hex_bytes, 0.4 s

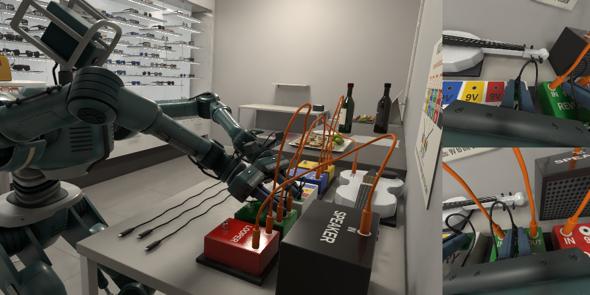R 149 287 672, 81 50 -32, -36 -1 -93, 9. L 212 287 784, 64 50 -59, -68 0 -73, 10. Base. Camera 1179, 1 22 98, 100 -4 0

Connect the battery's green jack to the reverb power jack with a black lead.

8018008008027F4803C788038018047FE7F87FEC6C800800800
